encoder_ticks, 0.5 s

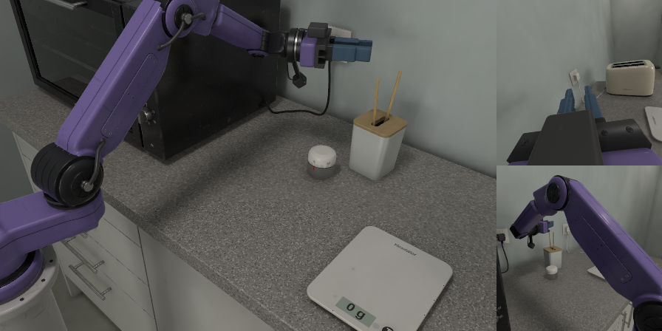R joints 16 -20 46 75 -103 72 126, 695 -203 284, 44 -90 3, -90 -44 -4, 22. Camera -85 -583 596, 61 54 -58, 66 -75 1
2235,1821,2573,2898,870,2864,3481,22

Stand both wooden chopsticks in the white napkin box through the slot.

2228,1827,2544,2880,886,2856,3432,22
